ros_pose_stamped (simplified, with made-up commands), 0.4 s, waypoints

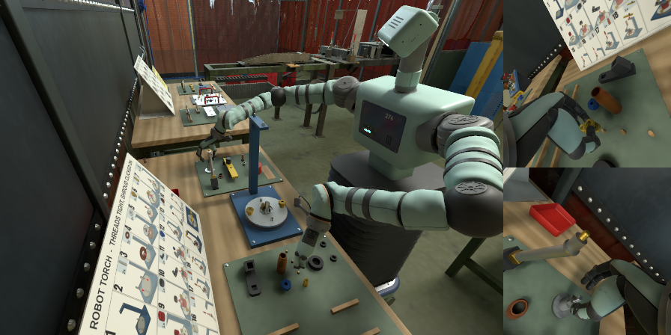R 667 -360 72, -1 0 -100, 99 -15 -1, 34, tips 12 16 104, 20 62 105, 5 62 105. L 514 239 45, 0 0 -100, -75 -66 0, 2, tips 15 -27 90, 15 -48 92, 6 -36 56. Base. Camera 781 569 624, -28 -79 -55, -95 32 1
right_pose: {position: {x: 0.6668, y: -0.3603, z: 0.0717}, orientation: {x: -0.758, y: -0.653, z: 0.002, w: 0.004}}
right_gripper: {position: 0.0337}
right_thumb: {thumb_x: 0.0122, thumb_y: 0.0162, thumb_z: 0.1044}
right_index: {index_x: 0.0204, index_y: 0.0624, index_z: 0.1050}
right_middle: {middle_x: 0.0052, middle_y: 0.0625, middle_z: 0.1054}
left_pose: {position: {x: 0.5144, y: 0.2387, z: 0.0453}, orientation: {x: 0.910, y: -0.415, z: 0.002, w: 0.001}}
left_gripper: {position: 0.0023}
left_thumb: {thumb_x: 0.0150, thumb_y: -0.0272, thumb_z: 0.0899}
left_index: {index_x: 0.0154, index_y: -0.0477, index_z: 0.0915}
left_middle: {middle_x: 0.0058, middle_y: -0.0364, middle_z: 0.0555}
base: {forward: 0.0000, left: 0.0000, turn_left: 0.000}

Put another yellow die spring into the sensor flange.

right_pose: {position: {x: 0.6673, y: -0.3611, z: 0.0711}, orientation: {x: -0.754, y: -0.657, z: 0.002, w: 0.005}}
right_gripper: {position: 0.0347}
right_thumb: {thumb_x: 0.0119, thumb_y: 0.0154, thumb_z: 0.1047}
right_index: {index_x: 0.0207, index_y: 0.0620, index_z: 0.1050}
right_middle: {middle_x: 0.0051, middle_y: 0.0629, middle_z: 0.1053}
left_pose: {position: {x: 0.5142, y: 0.1757, z: 0.1096}, orientation: {x: 0.908, y: -0.418, z: 0.001, w: -0.001}}
left_gripper: {position: 0.0000}
left_thumb: {thumb_x: 0.0156, thumb_y: -0.0352, thumb_z: 0.0869}
left_index: {index_x: 0.0174, index_y: -0.0396, index_z: 0.0874}
left_middle: {middle_x: 0.0058, middle_y: -0.0374, middle_z: 0.0530}
base: {forward: 0.0001, left: -0.0002, turn_left: 0.000}
